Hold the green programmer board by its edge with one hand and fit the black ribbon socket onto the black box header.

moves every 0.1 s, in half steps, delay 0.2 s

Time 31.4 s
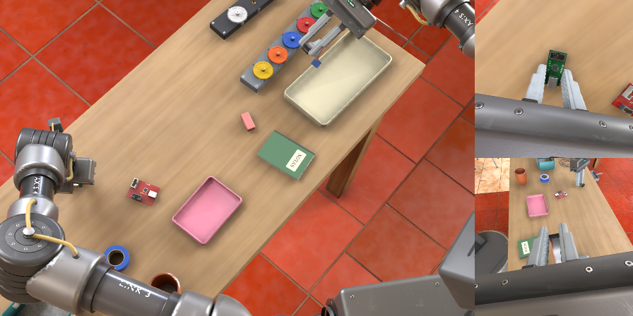C566 R537764426430549448432477569016e617726390 L421827384501597523600500495024e429731314

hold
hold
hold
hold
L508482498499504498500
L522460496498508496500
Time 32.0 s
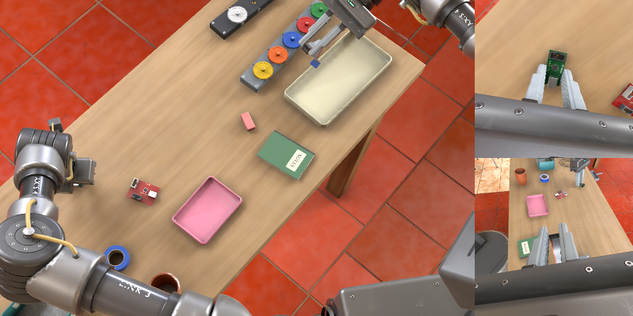C566 R537764426430549448432477569016e617726390 L421827384501597523600500495024e429731314

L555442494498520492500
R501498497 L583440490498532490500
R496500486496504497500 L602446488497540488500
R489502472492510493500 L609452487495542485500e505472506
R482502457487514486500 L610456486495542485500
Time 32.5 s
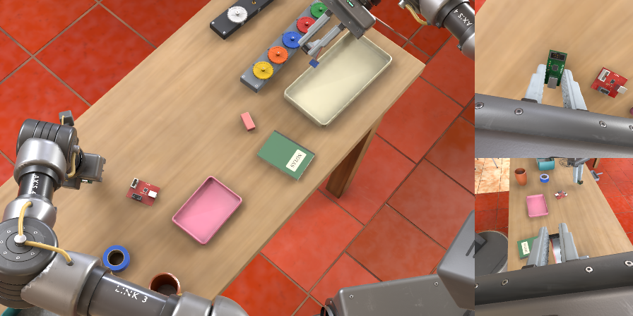C566 R537764426430549448432477569016e618725391 L433816383510597521597495478025e428725311

R479502446483516483500 L610454486495542485500
R476502439483518483500 L611454483495542485500
R475502437483520483500 L610452484495544485500
R476502439482520484500 L610454484495542485500
R476504439481518482500 L610454484495542485500e519472535
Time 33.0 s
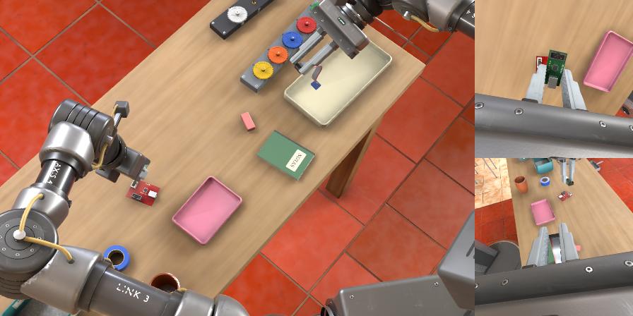C566 R531765413430552451440494580016e629719393 L461804379528595511582482445024e430720315

R477504440481518482500 L610454484495542485500
R476504439482518484500 L608454485495544485500
R476504439482518484500 L603456485495542485500
R476504439483518483500 L597458486498538486500
R472508440483518483500 L582464486497532488500e526478536
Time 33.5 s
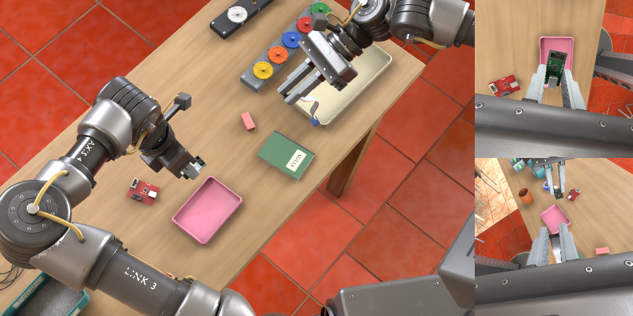C566 R525766397430554454456516588016e632720393 L488793376540591494553471420024e436714325

R470512441484516485500 L567470488497528488500e527478534
R470516450488512488500 L551476492498520492500e521486526
R472518458492510493500 L537482494499514494500
R471522467494506496500 L521490497498508496500
R473524475 L508498498
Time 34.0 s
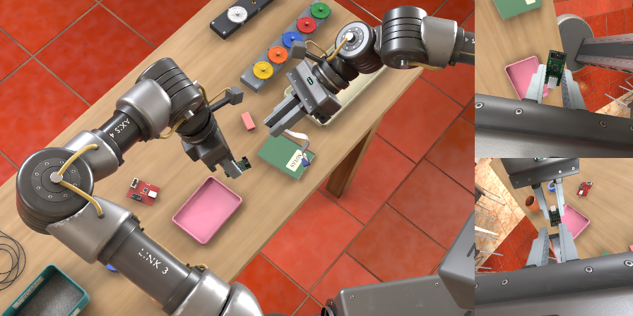C566 R518769383431558457471533590016e628723393 L506785373545587482530466411024e442709333

R476522482
R481518487
R486514489
R490510493
R496506497
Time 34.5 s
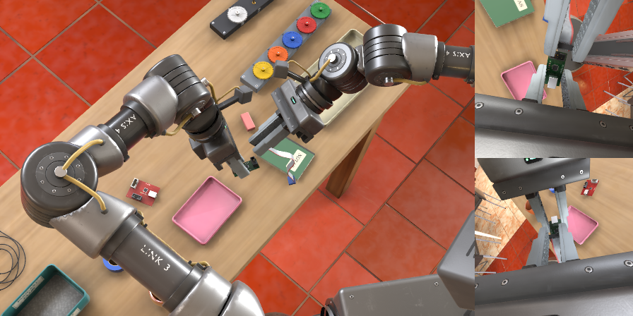C566 R511774378430557457473535590016e623727392 L507784373546587480527465410024e442709334

hold
hold
hold
hold
hold
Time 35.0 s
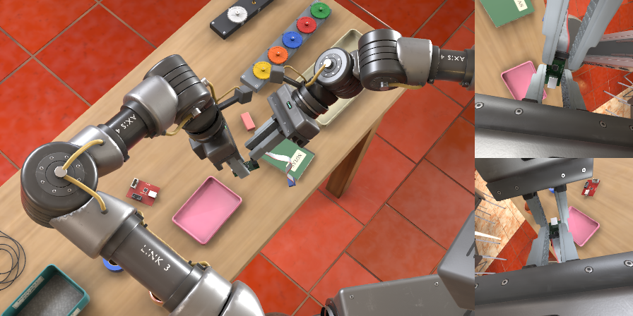C566 R511775377430557457473535590016e622728392 L507784373546587480527465410024e442709334

hold
hold
hold
hold
hold
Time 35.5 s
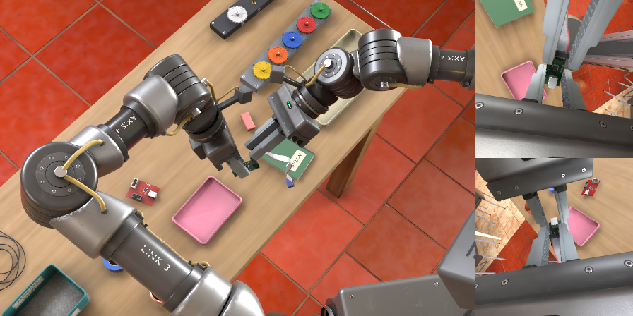C566 R511775377430557457473535590016e622728392 L507784373546587480527465410024e442709334

hold
hold
hold
hold
hold
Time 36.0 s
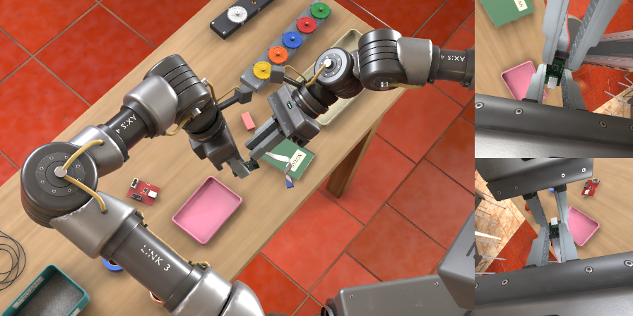C566 R511775377430557457473535590016e622728392 L507784373546587480527465410024e442709334

hold
hold
hold
hold
hold
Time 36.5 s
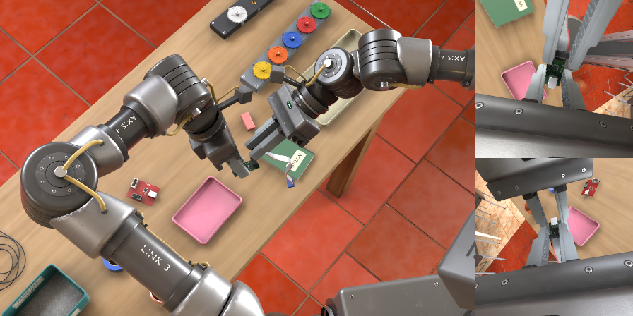C566 R511775377430557457473535590016e622728392 L507784373546587480527465410024e442709334

hold
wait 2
R496504497
R494508496
R494508496
R496506497
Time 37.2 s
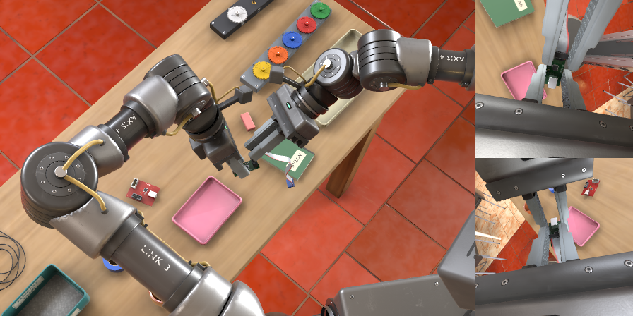C566 R510776377430557457473535590016e621728392 L507784373546587480527465410024e442709334

hold
R501502497
hold
R502500499
hold
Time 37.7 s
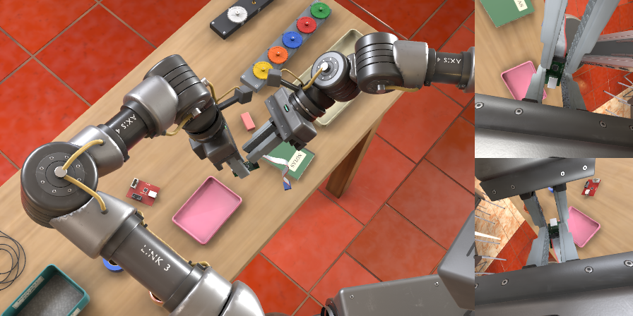C566 R510777376430557457473535590016e621729392 L507784373546587480527465410024e442709334

hold
hold
hold
R500500500
hold
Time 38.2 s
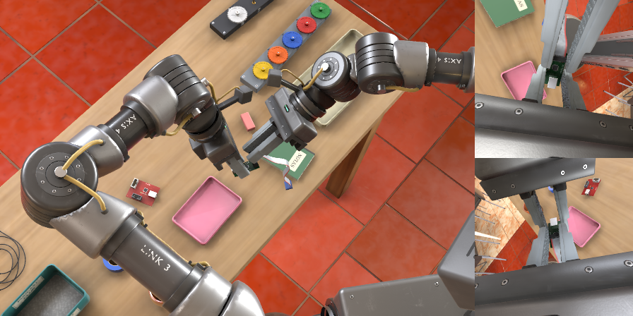C566 R510777376430557457473535590016e621729392 L507784373546587480527465410024e442709334

hold
hold
hold
hold
hold
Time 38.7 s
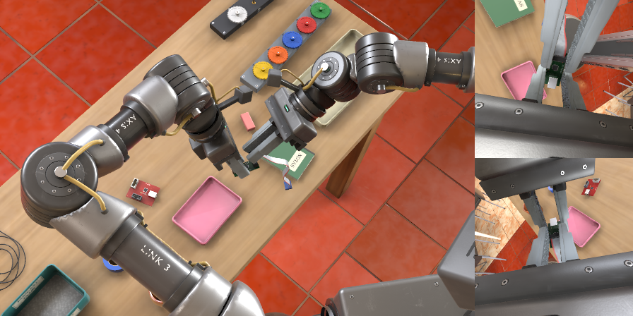C566 R510777376430557457473535590016e621729392 L507784373546587480527465410024e442709334

hold
hold
hold
hold
hold
